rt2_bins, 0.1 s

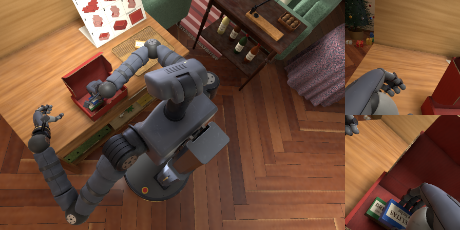R 435 127 891, -1 -1 -100, 100 9 -1, 41, tips 15 17 124, 21 73 125, 4 73 125, -12 73 122, -27 69 109. L 465 322 929, 24 -70 -67, -94 -33 0, 50, tips 15 -15 124, 21 -80 126, 4 -79 125, -12 -80 122, -28 -81 109. Base. Camera -91 286 1917, 18 -36 -91, -66 -73 16

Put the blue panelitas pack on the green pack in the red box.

0 131 132 127 128 128 128 186 128 128 128 128 128 128 128 128 128 128 128 128 128 128 128 128 128 128 128 128 128 123 128 128 128 128 128 128 128 128 128 128 128 128 128 128 128 128 128 128
